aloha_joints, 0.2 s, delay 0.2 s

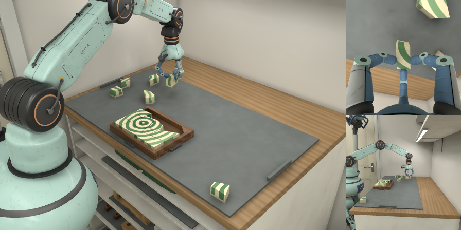R joints -15 53 59 -1 63 -64, 631 175 959, 1 0 -100, 17 99 0, 30, tips 0 -24 133, 20 12 132, -18 11 132. Torso joints 313. Base. Camera -273 -810 1592, 57 63 -52, 73 -68 -3
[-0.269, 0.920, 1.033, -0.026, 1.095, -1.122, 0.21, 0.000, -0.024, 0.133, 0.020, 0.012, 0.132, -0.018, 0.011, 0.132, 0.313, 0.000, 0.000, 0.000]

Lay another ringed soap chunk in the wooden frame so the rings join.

[-0.252, 0.669, 1.504, -0.027, 0.880, -1.644, 0.10, 0.000, -0.017, 0.129, 0.013, 0.005, 0.128, -0.013, 0.008, 0.129, 0.313, 0.000, 0.000, 0.000]
